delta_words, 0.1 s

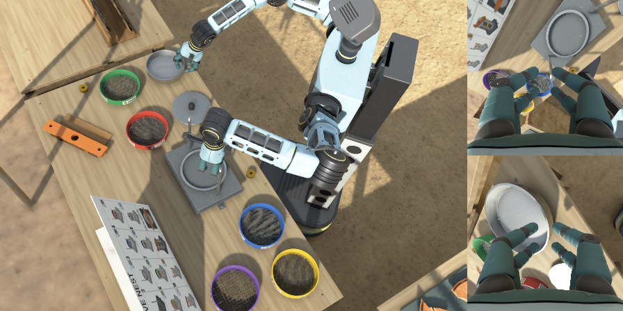R -92 1399 1136, -35 93 7, 92 35 -18, 20, tips 19 -18 131, 19 18 131, -19 18 131, -19 -18 131. L 27 1161 579, 0 100 0, 32 0 95, 19, tips 19 18 131, 19 -17 131, -19 -17 131, -19 17 131. Base. Camera 1458, 7 88 46, 100 -8 0

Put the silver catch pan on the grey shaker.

R left 2 down 14 away 1 tipaway 0 close 10t500505500i500494500m500494500r500505500 L right 0 tipaway 0 open 1t500500500i500500500m500500500r500500500
